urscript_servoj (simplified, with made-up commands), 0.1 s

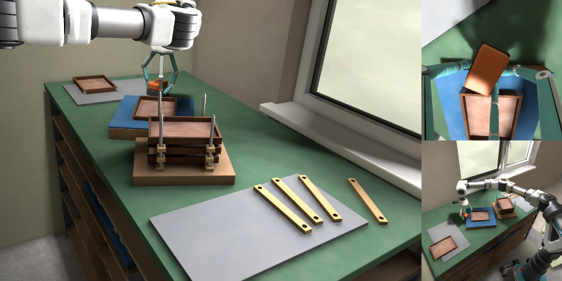R joints 85 55 -79 60 -94 93 -59, 633 -431 860, -4 4 -100, -45 -89 -1, 39, tips 0 -44 198, 13 12 196, -10 13 195. Torso joints 299. Base. Camera -606 -572 1290, 90 -4 -44, -1 -100 8
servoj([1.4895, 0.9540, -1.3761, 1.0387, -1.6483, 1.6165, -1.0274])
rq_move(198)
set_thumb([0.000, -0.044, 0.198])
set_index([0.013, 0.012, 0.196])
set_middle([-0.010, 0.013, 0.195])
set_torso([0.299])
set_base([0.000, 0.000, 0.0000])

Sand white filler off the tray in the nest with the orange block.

servoj([1.4881, 0.9765, -1.3672, 0.9762, -1.6403, 1.6155, -1.0428])
rq_move(220)
set_thumb([0.000, -0.005, 0.189])
set_index([0.014, -0.010, 0.192])
set_middle([-0.015, -0.010, 0.192])
set_base([0.000, 0.000, 0.0003])
